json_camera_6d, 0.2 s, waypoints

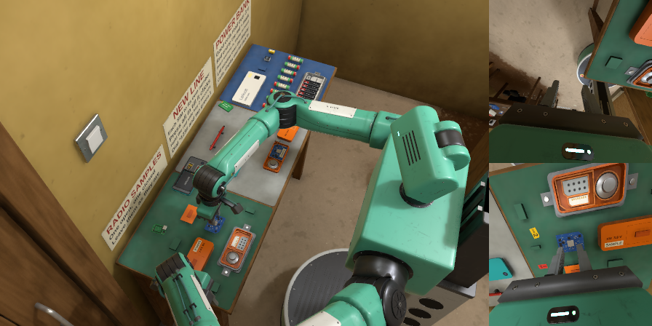R -95 168 1324, 0 57 82, -39 76 -52, 25. L -94 397 1135, 33 68 66, 39 -73 56, 46. Base. Camera 1240, 0 -57 -82
{"right": {"position": [-0.095, 0.168, 1.324], "rotation": [0.922, 0.316, -0.224, -0.388, 0.759, -0.524], "gripper": 0.025}, "left": {"position": [-0.094, 0.397, 1.135], "rotation": [-0.861, -0.068, 0.504, 0.385, -0.734, 0.559], "gripper": 0.046}, "base": [0.000, 0.000, 0.000]}

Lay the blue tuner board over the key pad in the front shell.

{"right": {"position": [-0.095, 0.175, 1.334], "rotation": [0.922, 0.316, -0.224, -0.387, 0.759, -0.524], "gripper": 0.025}, "left": {"position": [-0.095, 0.397, 1.135], "rotation": [-0.861, -0.068, 0.504, 0.385, -0.733, 0.560], "gripper": 0.046}, "base": [0.000, 0.000, 0.000]}
